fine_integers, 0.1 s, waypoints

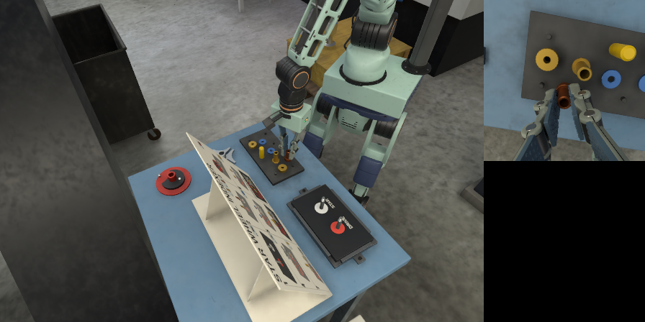R 378 -69 932, 0 0 -100, 0 -100 0, 15. Base. Camera 961 246 1655, -49 -43 -76, -59 80 -7
37826,-6903,93228,-31388,-5,-31,1497,0,0,0

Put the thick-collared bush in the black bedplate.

38792,-5442,98163,-31416,-12,4,48,30,42,-8
